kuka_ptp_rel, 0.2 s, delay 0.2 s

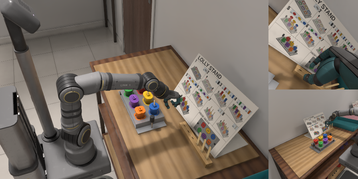R joints -43 -6 -45 111 -12 33 12, 499 -24 172, 6 1 -100, 99 -13 6, 11, tips 13 22 104, 13 56 105, 6 37 62. Torso joints 425. Base. Camera 49 -765 1046, 25 70 -67, 94 -34 0

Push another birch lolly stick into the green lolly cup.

PTP_REL {A1 10.63, A2 8.67, A3 1.87, A4 -6.54, A5 15.05, A6 3.68, A7 -13.62}
GRIP(11.8)
